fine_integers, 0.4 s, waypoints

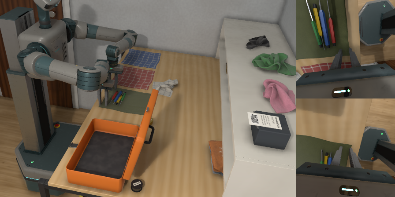R 417 -100 17, 0 0 -100, -100 1 0, 28. L 422 94 16, 0 0 -100, -100 0 0, 28. Base. Camera 875 -1472 1068, -11 81 -57, 98 18 6
41687,-9979,1669,22147,-22273,-14,2761,42216,9385,1645,-22185,22242,25,2761,0,0,0

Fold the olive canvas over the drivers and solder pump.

41757,-9947,1214,22152,-22279,-11,2761,42181,9447,1194,-22112,22314,26,2761,-8,-20,-1
